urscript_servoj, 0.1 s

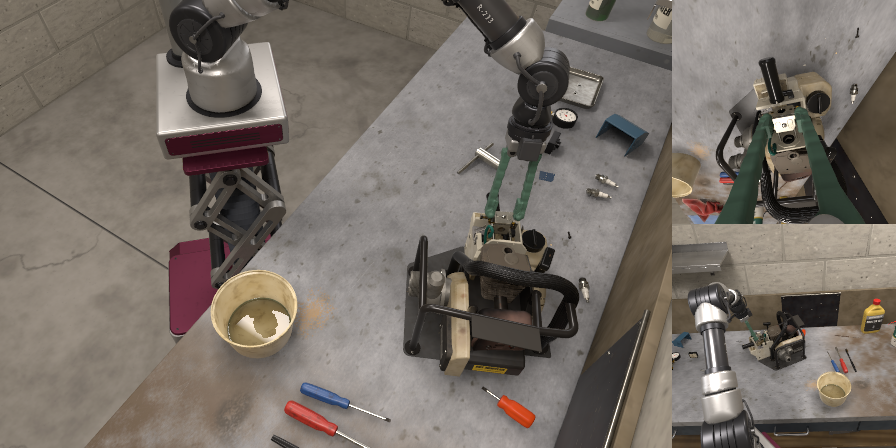R joints 31 50 -11 75 -6 50 76, 526 -440 154, -7 -23 -97, 94 -33 1, 34. Torso joints 327. Camera 91 -953 895, 13 59 -80, 98 -21 0
servoj([0.5410, 0.8690, -0.1861, 1.3153, -0.1058, 0.8699, 1.3209])
rq_move(165)
set_torso([0.327])

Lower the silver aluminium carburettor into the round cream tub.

servoj([0.5404, 0.8650, -0.1850, 1.3184, -0.1045, 0.8704, 1.3206])
rq_move(255)
